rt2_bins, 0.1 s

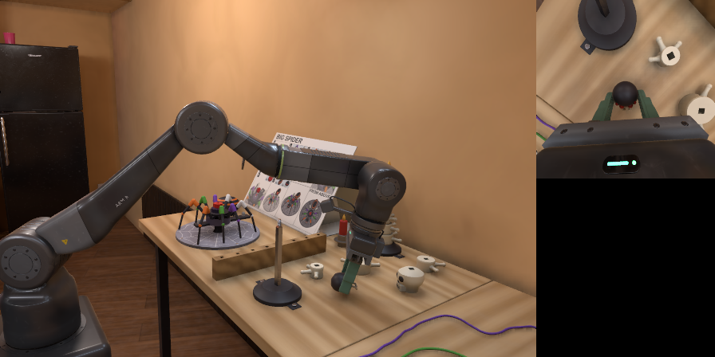R 596 -358 35, -17 19 -97, 70 72 1, 43. Base. Camera 20 -908 427, 55 81 -22, 83 -56 2

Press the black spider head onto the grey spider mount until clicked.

0 124 140 136 130 120 157 178 128 128 128
